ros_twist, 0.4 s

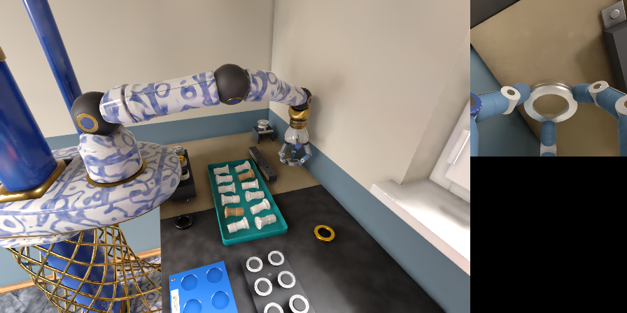R 656 156 841, 1 0 -100, -68 73 -1, 47, tips 0 -29 144, 26 20 145, -29 16 146. Base. Camera 330 -597 1354, 10 84 -53, 99 -13 -3

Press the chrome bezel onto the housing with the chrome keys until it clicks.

twist: {linear: {x: -0.127, y: 0.035, z: 0.207}, angular: {x: 0.00, y: 0.00, z: 0.00}}
gripper: {position: 0.033}
thumb: {thumb_x: 0.000, thumb_y: 0.000, thumb_z: 0.000}
index: {index_x: 0.000, index_y: 0.000, index_z: 0.000}
middle: {middle_x: 0.000, middle_y: 0.000, middle_z: 0.000}
cmd_vel: {linear: {x: 0.000, y: 0.000}, angular: {z: 0.000}}
